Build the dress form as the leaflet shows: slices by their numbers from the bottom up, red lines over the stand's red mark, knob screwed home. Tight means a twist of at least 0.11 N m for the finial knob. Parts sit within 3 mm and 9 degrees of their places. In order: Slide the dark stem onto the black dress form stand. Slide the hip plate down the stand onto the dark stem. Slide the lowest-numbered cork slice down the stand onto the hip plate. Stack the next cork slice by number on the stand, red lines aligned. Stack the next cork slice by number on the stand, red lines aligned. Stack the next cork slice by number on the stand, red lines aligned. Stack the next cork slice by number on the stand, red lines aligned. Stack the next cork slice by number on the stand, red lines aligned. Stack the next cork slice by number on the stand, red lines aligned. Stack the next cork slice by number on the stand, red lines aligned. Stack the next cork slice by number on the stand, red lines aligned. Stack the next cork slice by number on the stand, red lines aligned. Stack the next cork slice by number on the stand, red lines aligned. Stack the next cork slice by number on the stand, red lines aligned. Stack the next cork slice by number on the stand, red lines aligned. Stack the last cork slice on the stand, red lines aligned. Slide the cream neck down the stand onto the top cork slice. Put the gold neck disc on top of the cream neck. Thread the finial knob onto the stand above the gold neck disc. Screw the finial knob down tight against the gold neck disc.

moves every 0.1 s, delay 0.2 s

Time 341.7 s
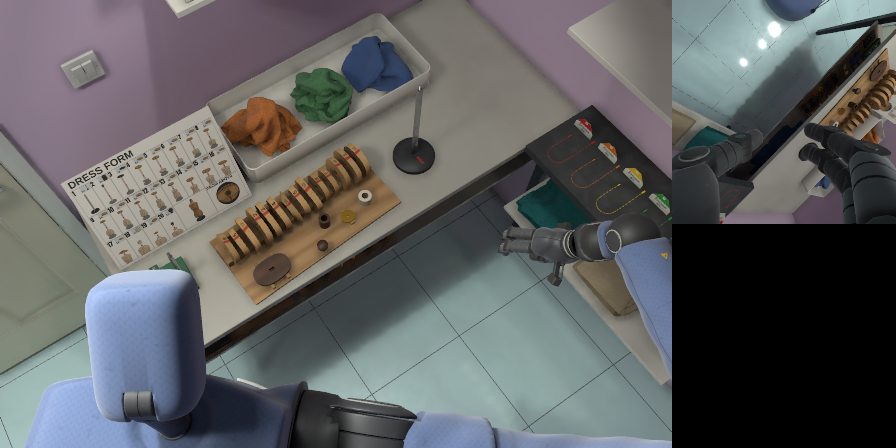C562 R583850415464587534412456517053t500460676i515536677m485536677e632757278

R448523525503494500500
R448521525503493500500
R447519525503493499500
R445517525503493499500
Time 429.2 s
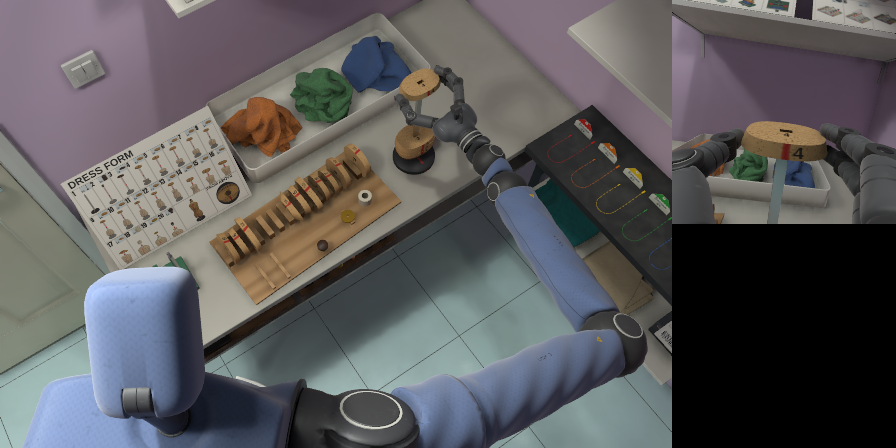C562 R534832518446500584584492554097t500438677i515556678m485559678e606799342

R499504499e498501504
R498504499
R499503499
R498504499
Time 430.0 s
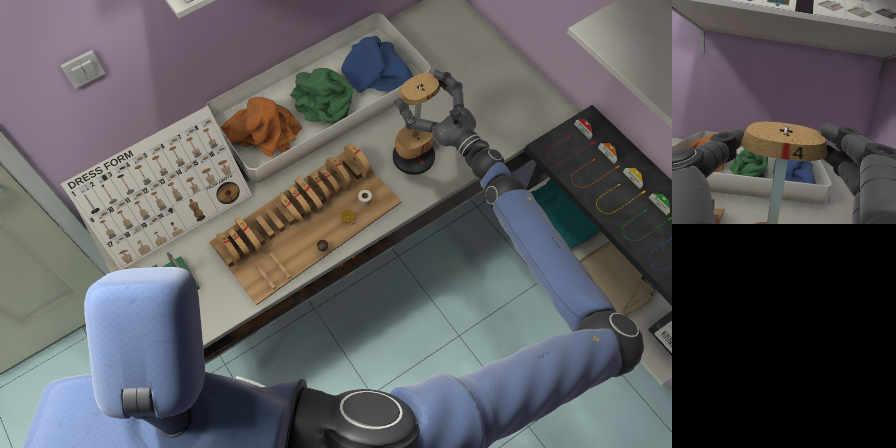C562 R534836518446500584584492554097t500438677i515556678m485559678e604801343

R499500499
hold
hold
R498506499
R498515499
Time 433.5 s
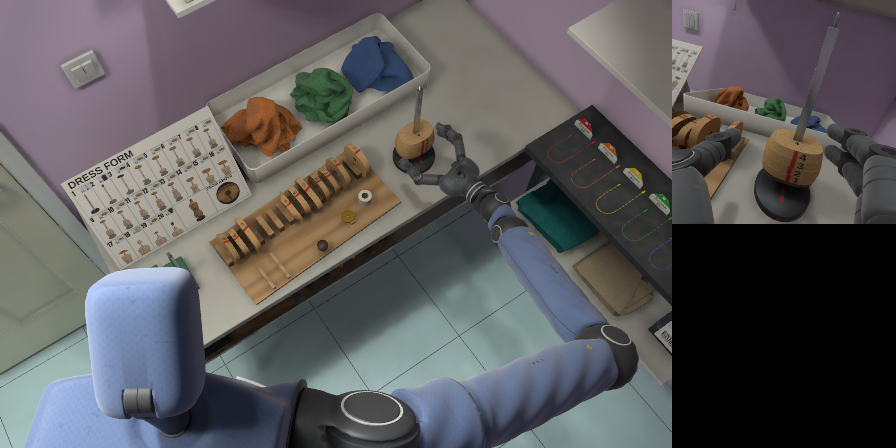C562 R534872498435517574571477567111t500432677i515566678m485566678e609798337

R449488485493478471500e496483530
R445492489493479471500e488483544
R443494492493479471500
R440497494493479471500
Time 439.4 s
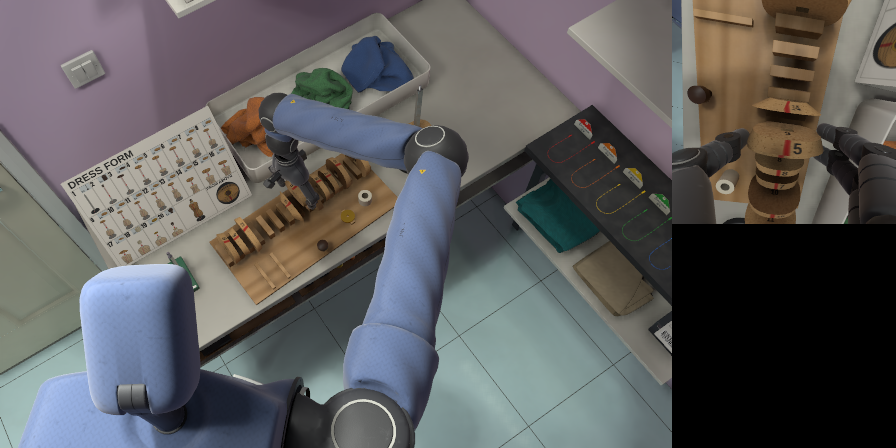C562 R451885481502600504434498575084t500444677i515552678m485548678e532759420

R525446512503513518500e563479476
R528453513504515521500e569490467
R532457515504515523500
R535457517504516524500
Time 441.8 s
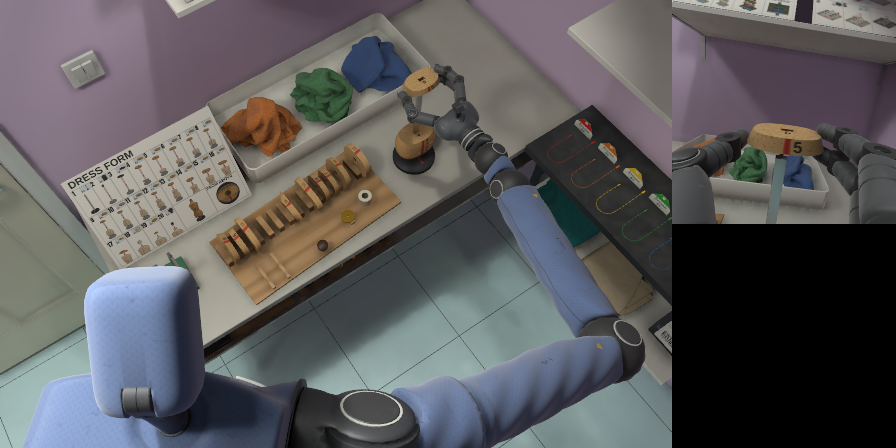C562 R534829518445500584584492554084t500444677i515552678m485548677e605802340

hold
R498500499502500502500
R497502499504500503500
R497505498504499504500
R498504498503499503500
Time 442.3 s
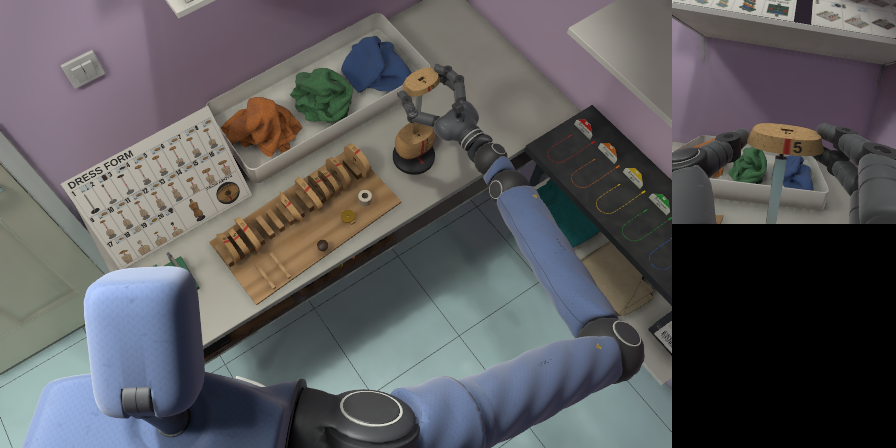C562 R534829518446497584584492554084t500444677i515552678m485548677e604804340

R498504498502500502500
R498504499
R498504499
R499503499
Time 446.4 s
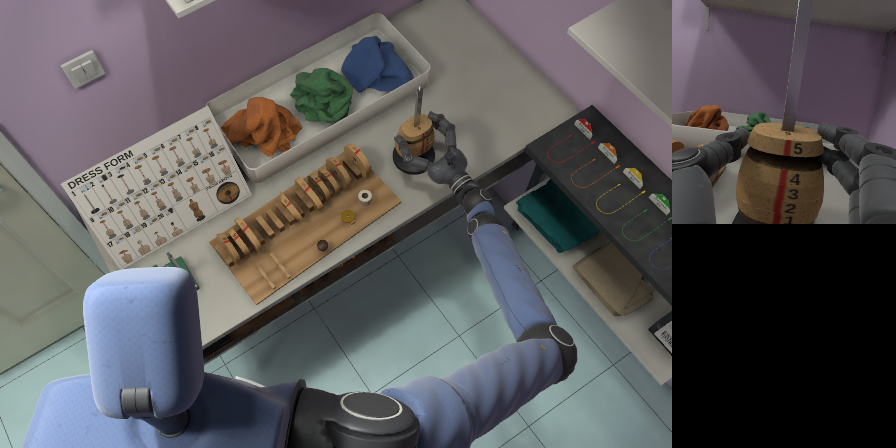C562 R534877518445492583584493554084t500444677i515553678m485549678e583827346

R500500497t500501500i500498500m500499500e501498503
R501500497t500499500i500501500m500501500e501498503
R501500496t500498500i500502500m500502500e500499501
R501500495t500497500i500503500m500504500e499501499
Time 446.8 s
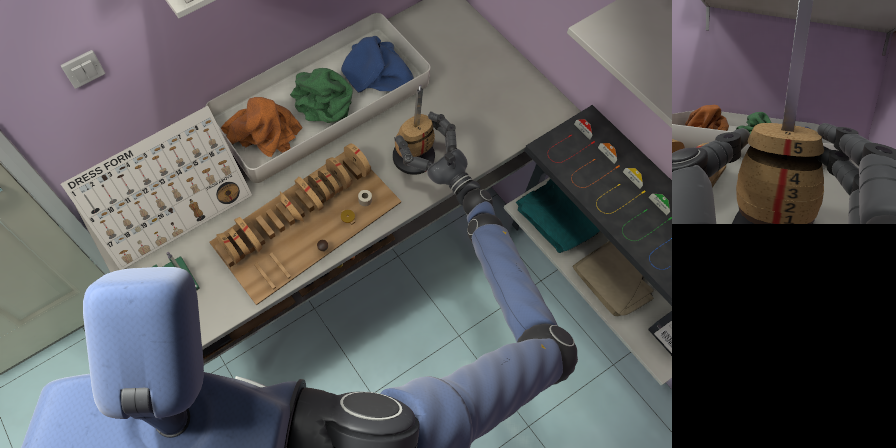C562 R534877517445492583584493554085t500444677i515553678m485549678e584826346

R502499494t500495500i500504500m500505500e500501498
R505497490t500488500i500512500m500519500e504500494
R508494485499500499500t500491500m500521499e510496487
R508489475499499496500i500507500m500518499e522488479
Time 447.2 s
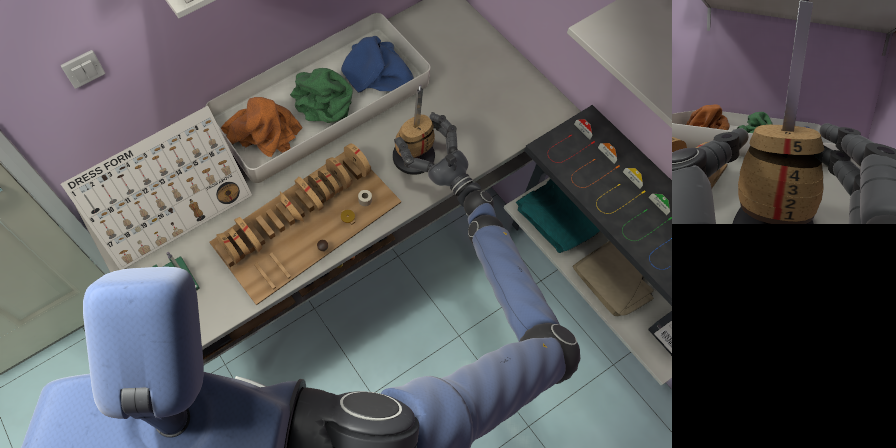C562 R535877516445492583584493554093t500439677i515557678m485553678e585825344

R504483467499499491500m500504499e533477473
R492479462498498483500m500497500
R476477462496496476500
R459479465494493470500m500497500
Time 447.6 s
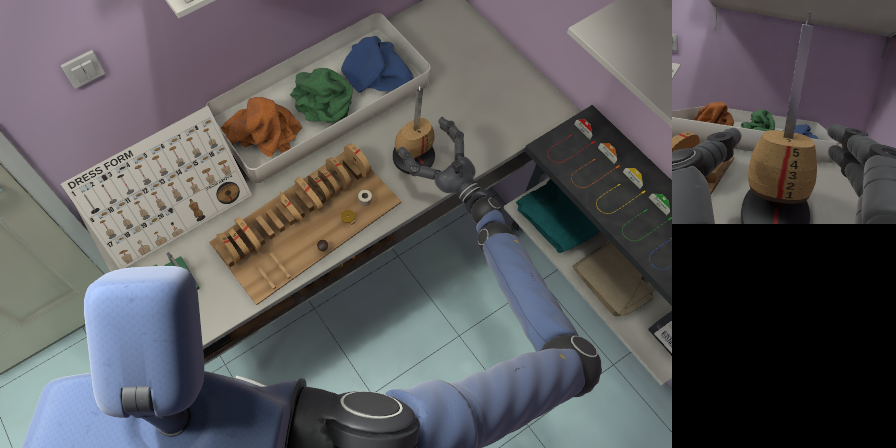C562 R538874507445497583583489555114t500432677i515566678m485572678e594820336

R446483469493491467500
R438486473493488466500e518456517
R435489476492486467500e509462529
R434492479491485469500e500469539
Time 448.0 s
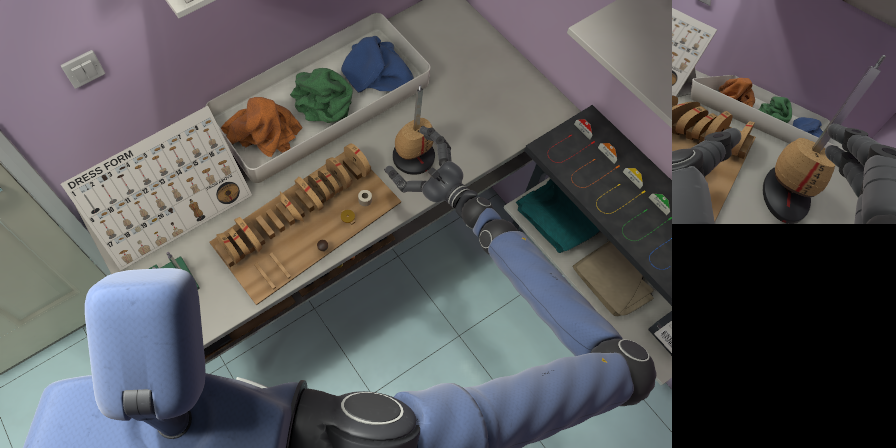C562 R523867492443523579569462561112t500432677i515566678m485567678e609801331

R432495480491484470500e490476550
R431496481490482471500e481477561
R431496482489481471500e471476572
R435495484488480473500e462475578
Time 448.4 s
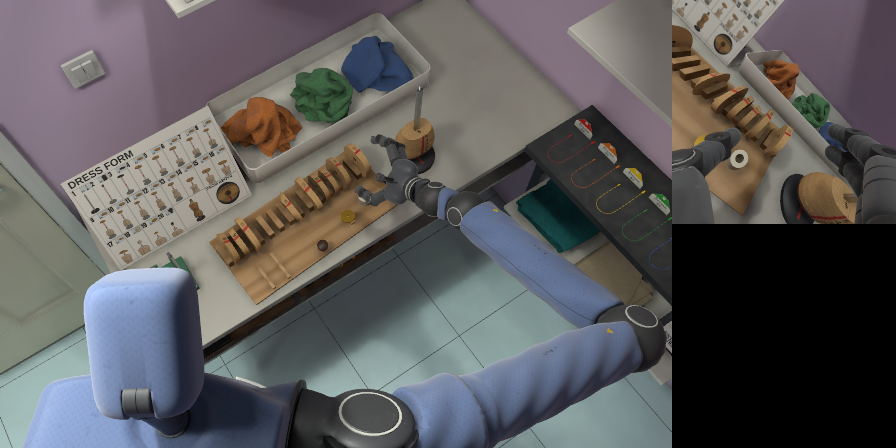C562 R494866480448558563529443577112t500432677i515566678m485567678e608787350

R439496486488481476500e454475579
R442497486488482479500e448476576
R443499484489483481500e442478572
R442502483489485483500e437482567
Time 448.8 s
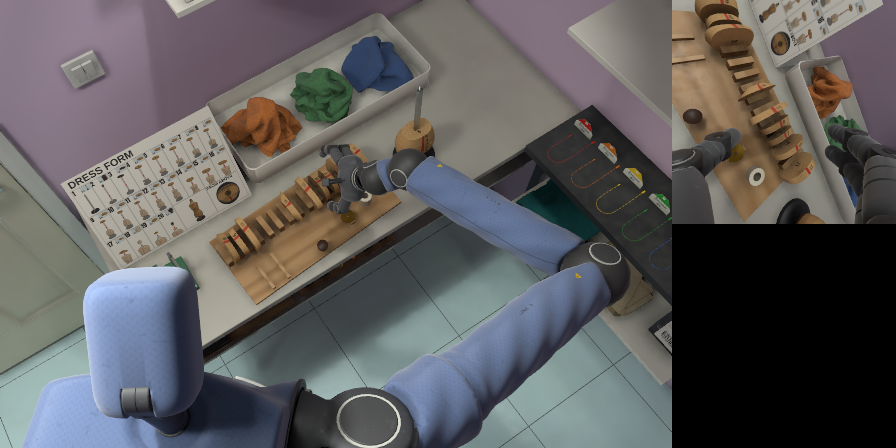C562 R472866474458579544493449586112t500432677i515566678m485567678e595780372

R438506481490487486500e433488560
R435510479491488487500e428494554
R434514477492489488500e427498547
R436515478494490489500e424501541
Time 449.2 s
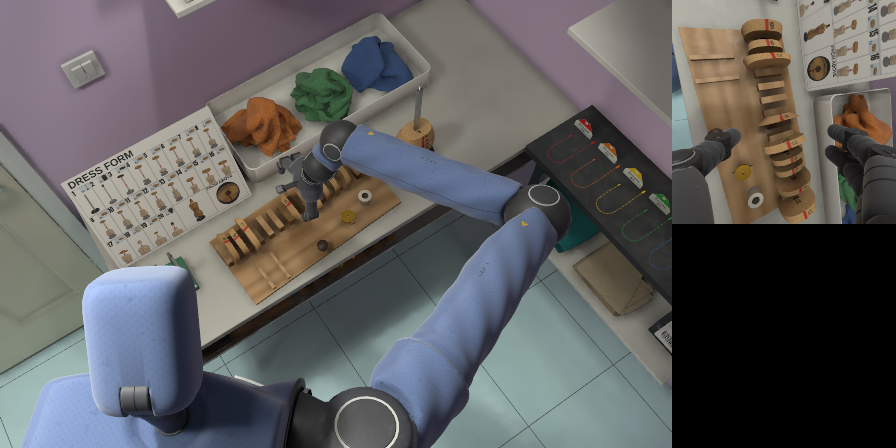C562 R449868465470592525464465586112t500432677i515566678m485567678e571774398

R441515478495492488500e423499536
R446514480497493487500e421496532
R454514483498494487500e425484529
R464515486500495488500e432473525
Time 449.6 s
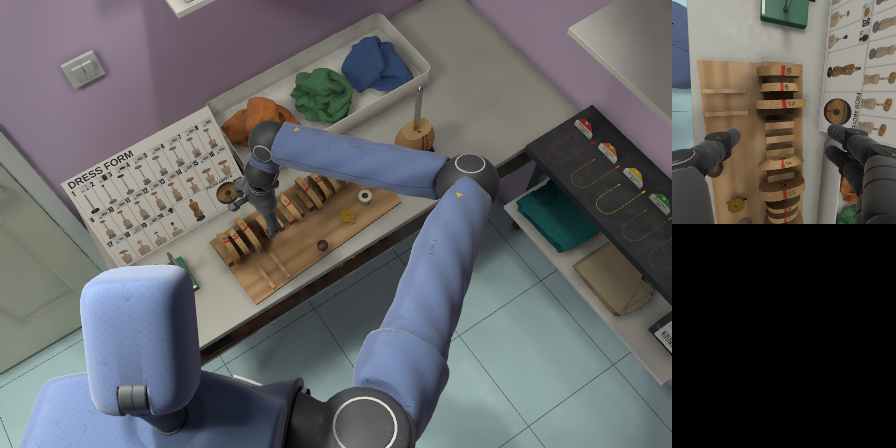C562 R424875456483598513447479582112t500432677i515566678m485567678e541773414

R478511492500497492500e452473517
R490508496e476484508
R498503499500500499500
hold
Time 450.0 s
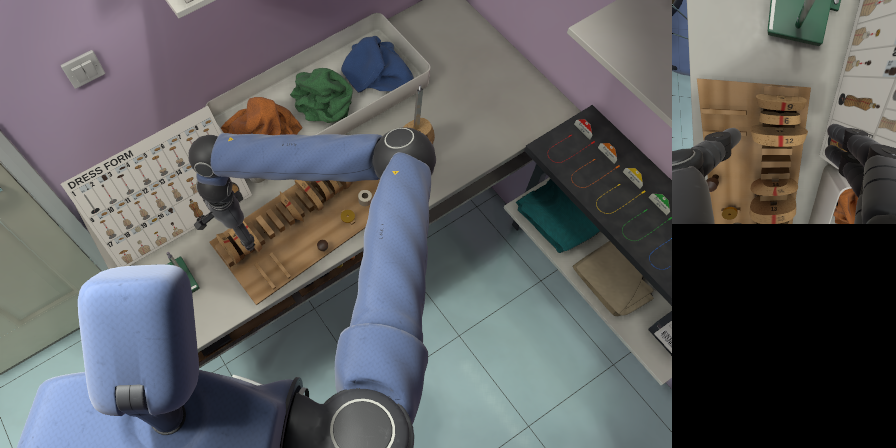C562 R410881449497599512439489578112t500432677i515566678m485567678e514765423

hold
R499499499
hold
hold
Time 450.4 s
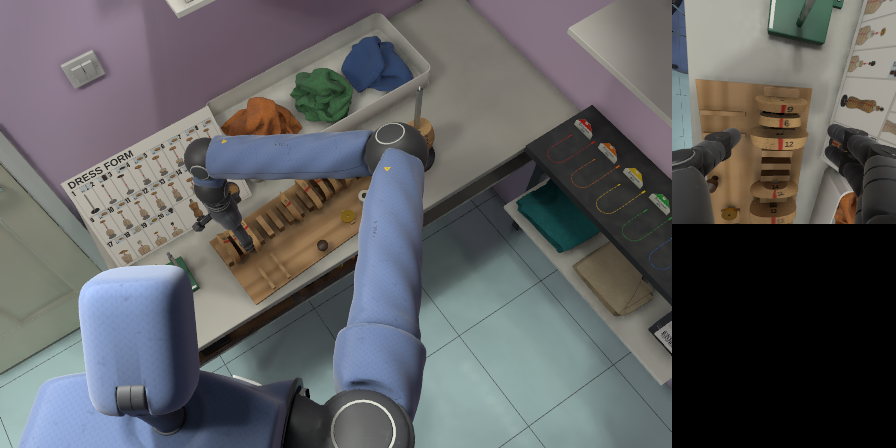C562 R409882449498599512439490578112t500432677i515566678m485567678e511763424

R499500499
hold
hold
hold
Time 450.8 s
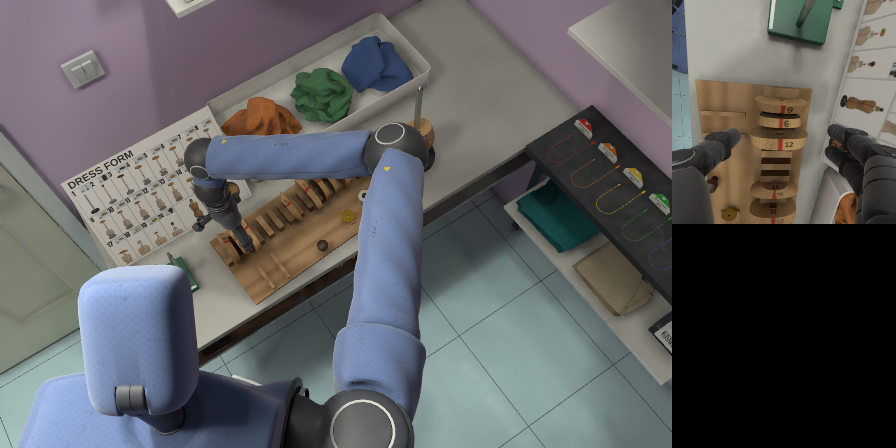C562 R409882449498599512439490578112t500432677i515566678m485567678e511763424

R498510498497500498500t500503499i500497500m500496500e487496503
R497522498494500496500t500511500i500489500m500487501e474494505
R497534499494500495500t500511500i500488500e472506502
R498539500496500496500t500509500i500488500m500488500e478519498
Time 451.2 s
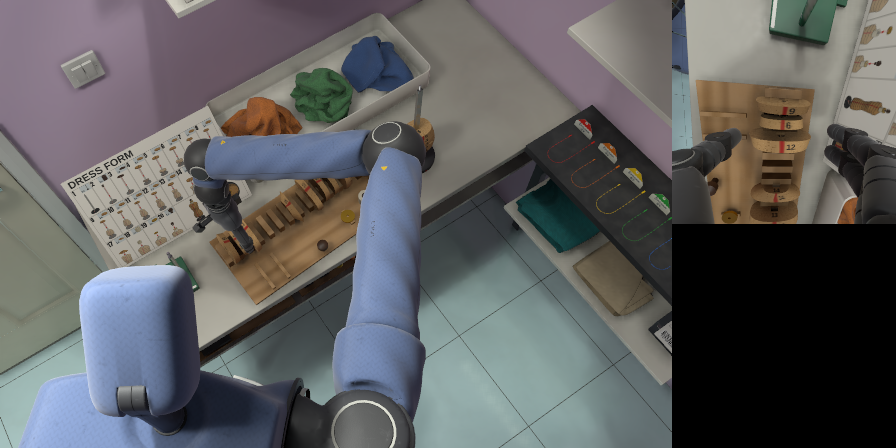C562 R409886449500600509438493578109t500434677i515565678m485565678e510763424

R500535498t500505500i500488500m500489500e488523496
R500523498t500504500i500488500m500489500e494516497
R501510499t500505500i500488500m500489500
Rt500508500i500495500m500503500
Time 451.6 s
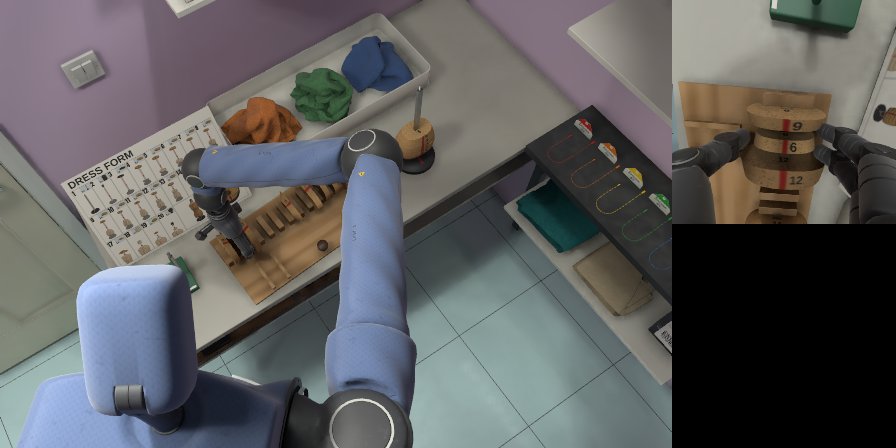C562 R409900449504600503438500579083t500444677i515550678m485550678e500768424

Rt500501500i500499500m500499500
Rt500503499i500498499m500496499
Rt500504499i500494499m500491499
Rm500492499
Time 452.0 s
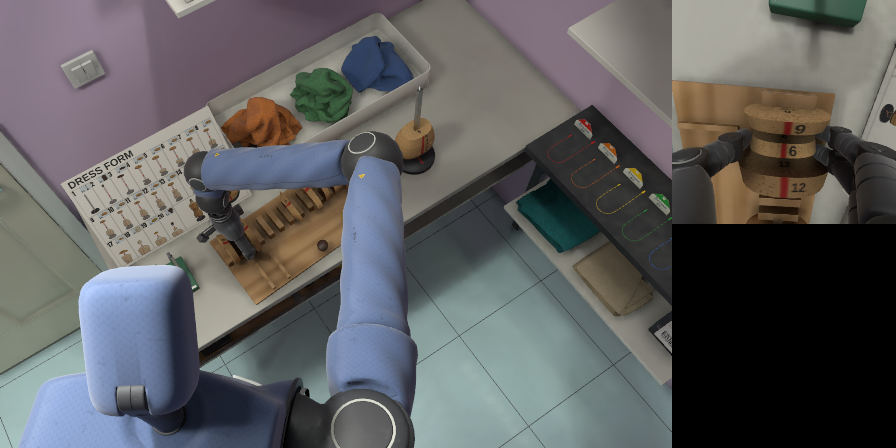C562 R409902449504600504438499579077t500447677i515546678m485549679e500769424

Rt500506500m500492499
Ri500494500
hold
hold
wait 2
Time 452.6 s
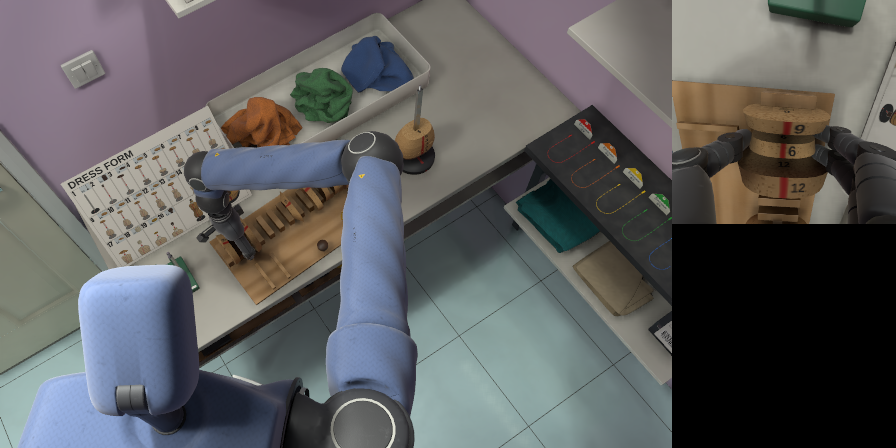C562 R409902449504600504439499579076t500447676i515544678m485547678e500769424

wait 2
R499496498
R498491498
R498479498
R498467499
R501453501500502503500e517473504
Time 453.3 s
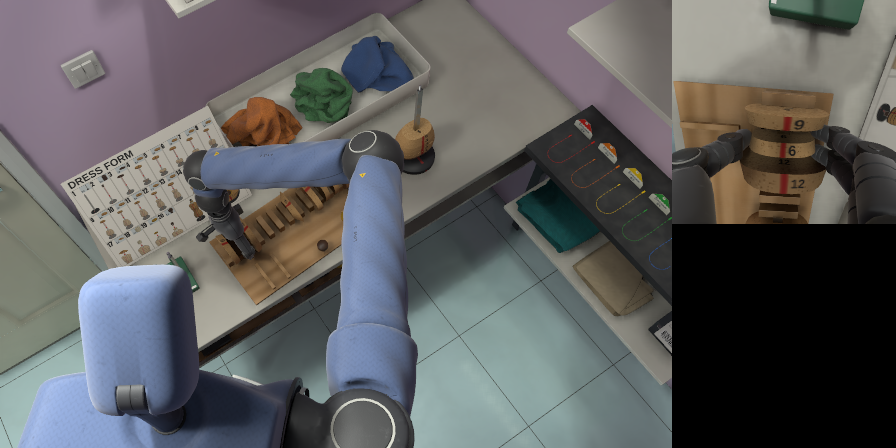C562 R409899448504600504439499579075t500447677i515543678m485546678e501767424

R505444504501504506500e532467502
R513441509502508511500e553466497
R518444511502511516500e569474490
R525451515503513519500e581488481
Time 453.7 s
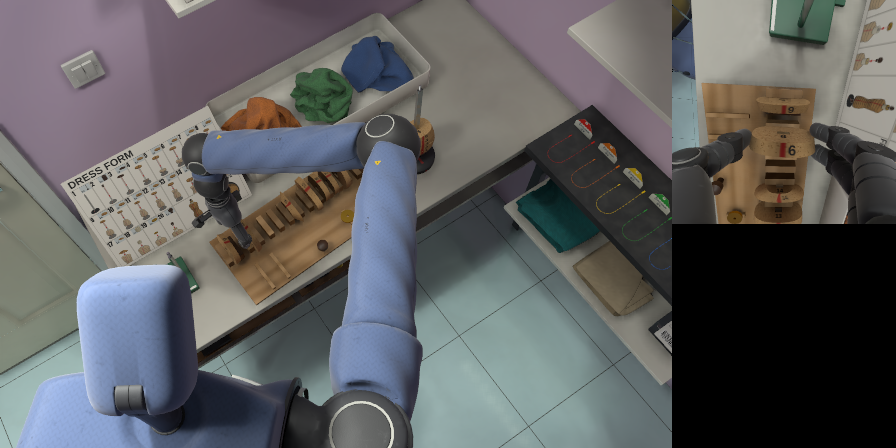C562 R411877450496600506444493582075t500447677i515543678m485546678e514755425

R529457517503513519500e583497474
R533460519503513518500
R538461521503512518500
R544462524503511517500
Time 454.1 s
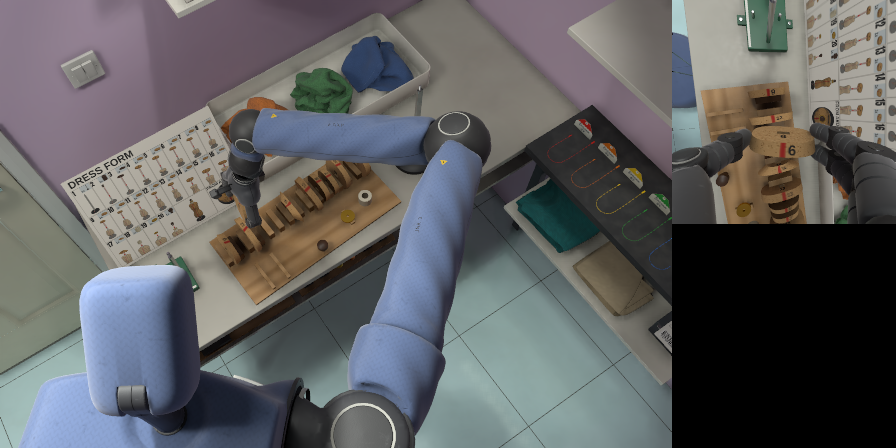C562 R422859458473595513463477590075t500447677i515543678m485546678e545750417

R550461526503511517500e573502455
R552461527503511516500
R554462527503510516500
R555465528503510515500
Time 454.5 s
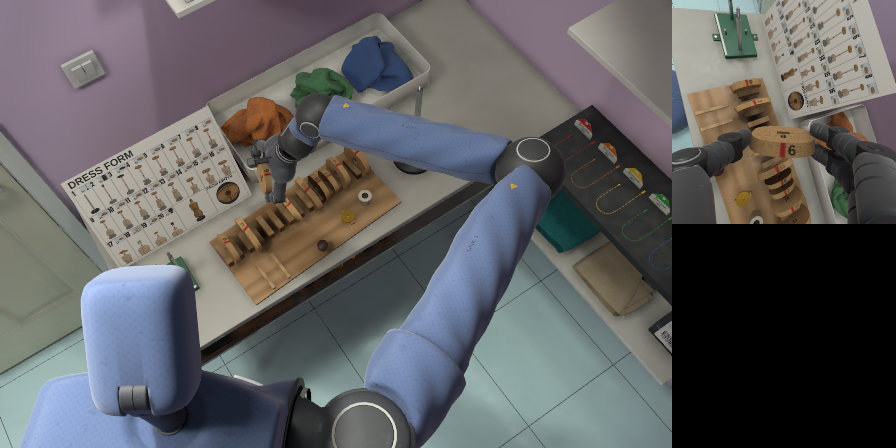C562 R441842469454586522484468593075t500447677i515543678m485546678e575750401

R556468529503509513500e546502456
R557471529503508512500e539502459
R557472529503508512500e534503461
R558475529503509512500e531506461
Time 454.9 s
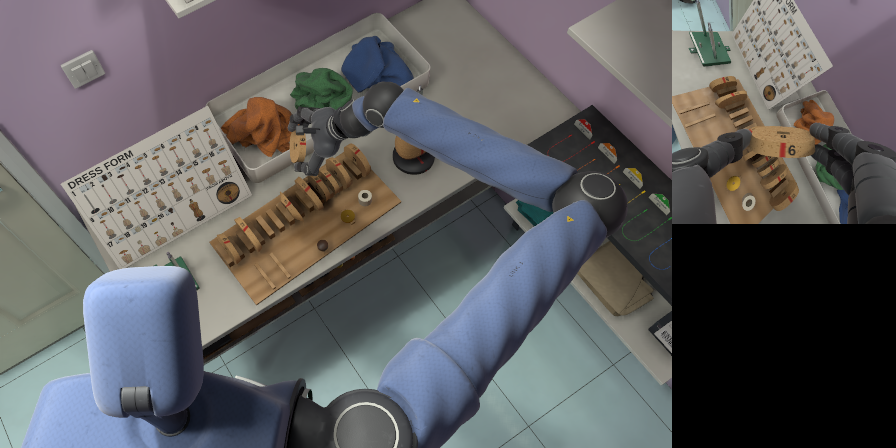C562 R464829482442575531503463593075t500447677i515543678m485546678e594751384

R560479528503510514500e528511461
R561483527504512517500e527519458
R563488526505515522500e526528453
R563493525506518525500e522535453
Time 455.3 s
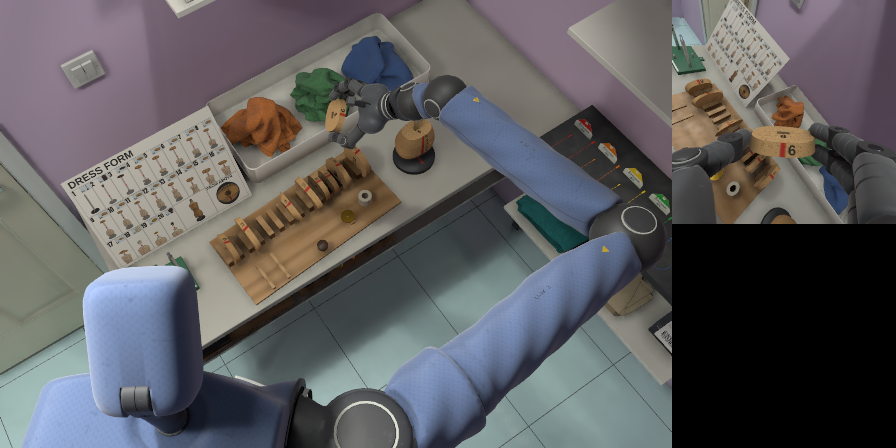C562 R488819495434562543523463590075t500447677i515543678m485546678e606754368

R562497525506519527500
R558500524506519527500
R552508522507519527500
R544514519507519526500
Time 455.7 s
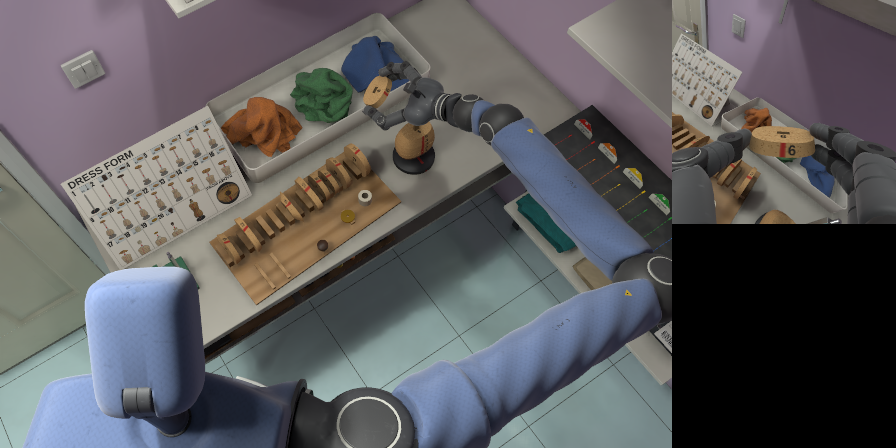C562 R510817506429538560552471580075t500447677i515543678m485546678e613764355

R537520516506518524500e490550482
R530523513506516521500e486547489
R521523509505513517500
R510518504503508511500
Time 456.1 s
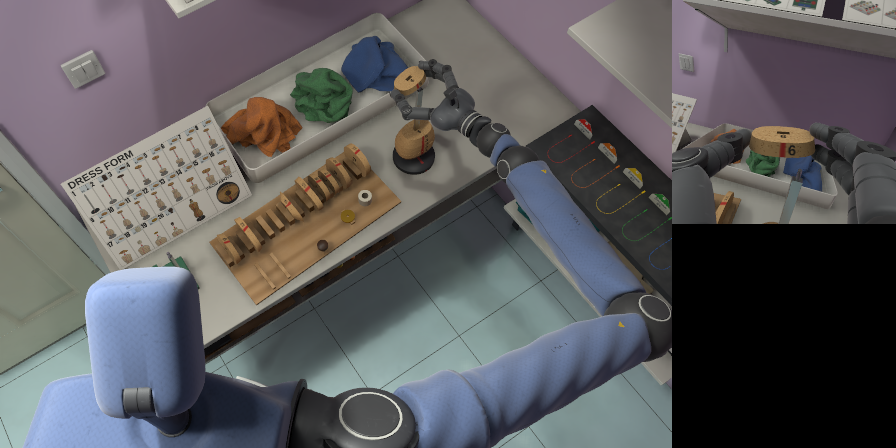C562 R531823515440508579579491561075t500447677i515543678m485546678e611786343

R503508502502505505500
R499503500
hold
hold
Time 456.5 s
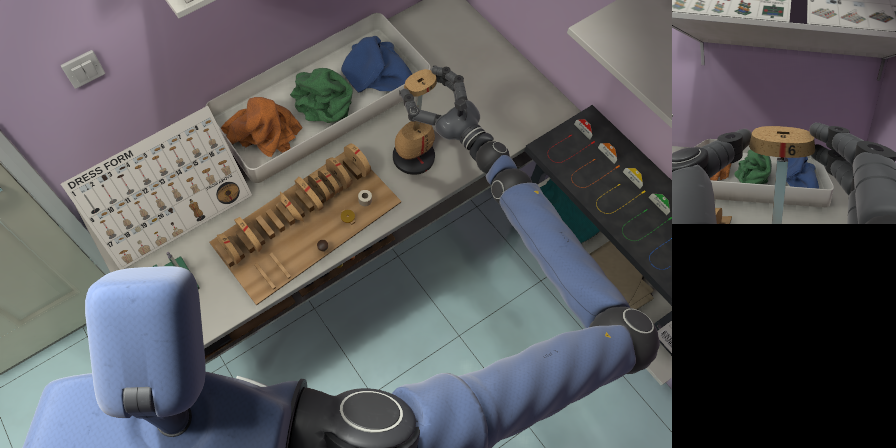C562 R534828517445500584584498555075t500447677i515543678m485546678e609794342

hold
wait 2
R498497499
hold
R498497500
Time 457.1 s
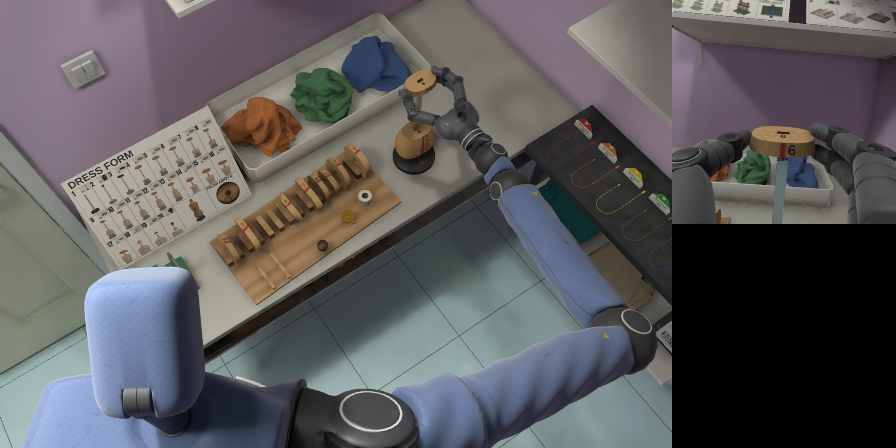C562 R534828517446500584584498554075t500447677i515543678m485546678e608795342

hold
hold
hold
R499499499
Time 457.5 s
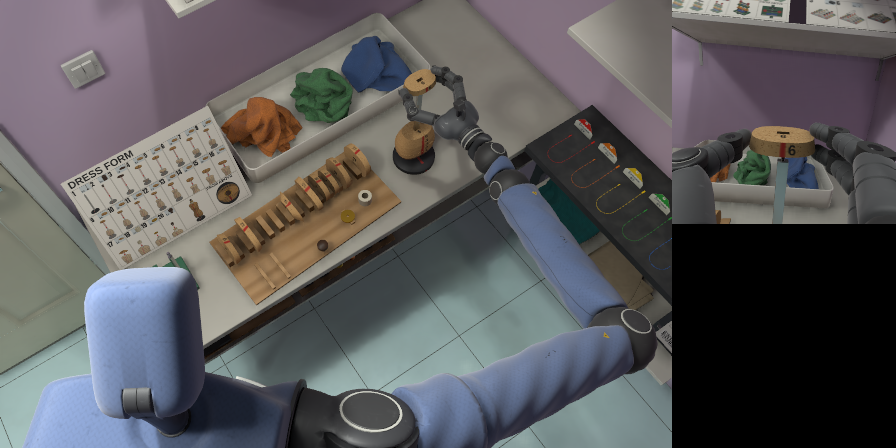C562 R534828517446500584584498554075t500447677i515543678m485546678e608795342

R500500499501500501500
R500502500
R500504500501500501500
R500504500501500501500
R499504499
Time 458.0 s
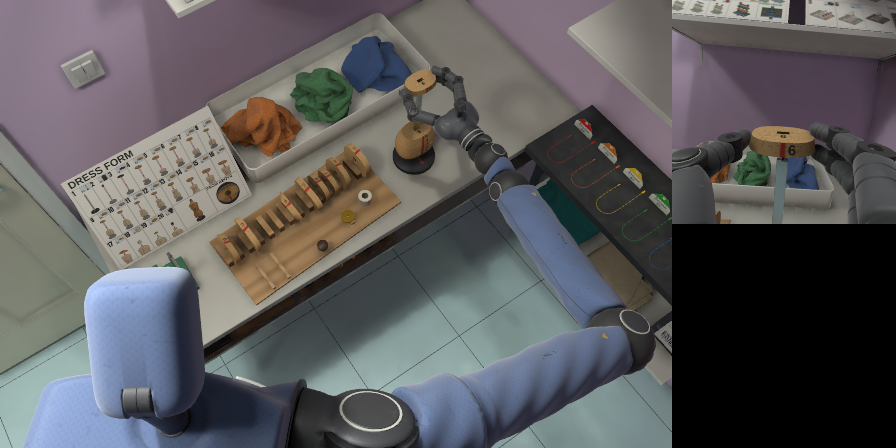C562 R534828517446499584584498554075t500447677i515543678m485546678e608796342

R498503499
R498503499
R499504499
R499504499
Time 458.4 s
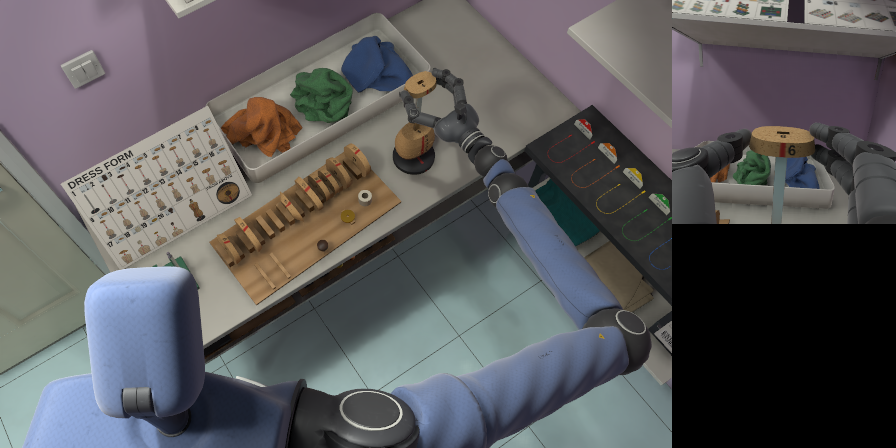C562 R535831518446498584584499554075t500447677i515543678m485546678e606798342

R499504499
R498504499
R498504499
R498504499
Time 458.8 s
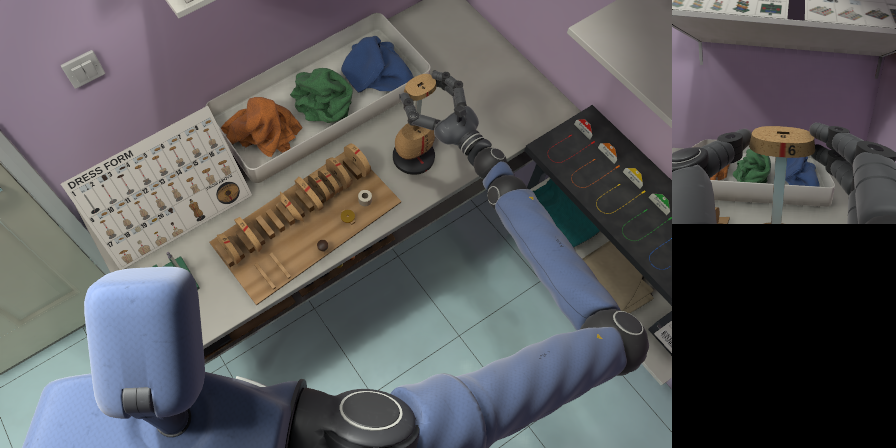C562 R535833518446498584584499554075t500447677i515543678m485546678e606799342

R499503499
R499503499
hold
R498500499
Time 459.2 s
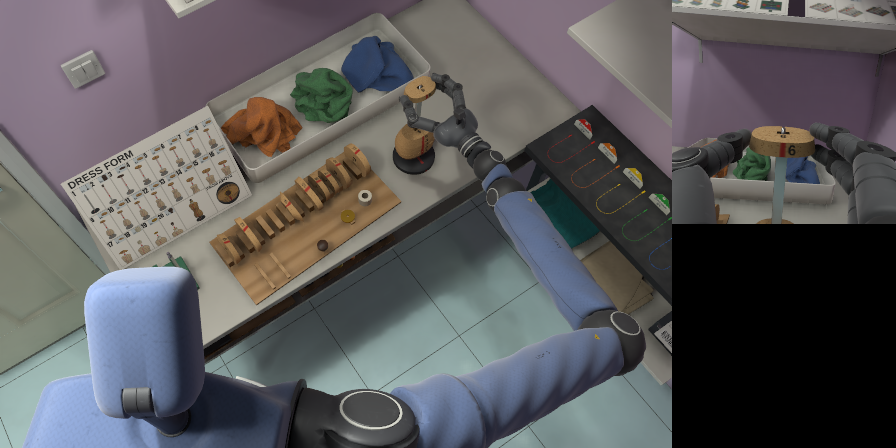C562 R535836518446498584584499554075t500447677i515543678m485546678e605800343

hold
hold
hold
hold
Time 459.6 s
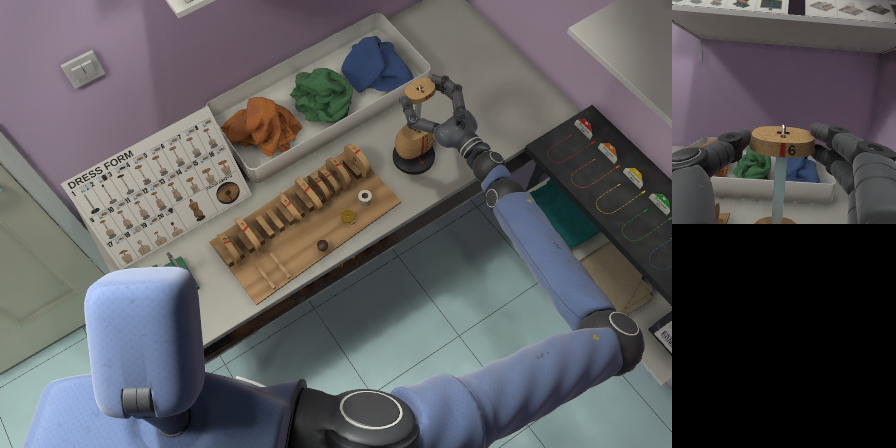C562 R535836518446498584584499554075t500447677i515543678m485546678e605800343

hold
R500498499
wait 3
R498504499e497501504
R498512499e495505505
R499525499e490513505
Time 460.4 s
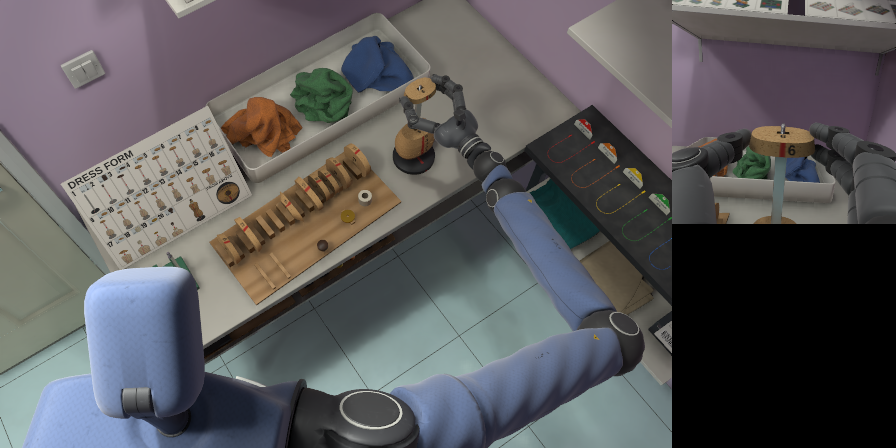C562 R535836518446498584584499554075t500447677i515543678m485546678e605800343

R499536499e486519506
R499542499e482522507
R498545499e480524508
R498544499e479524508
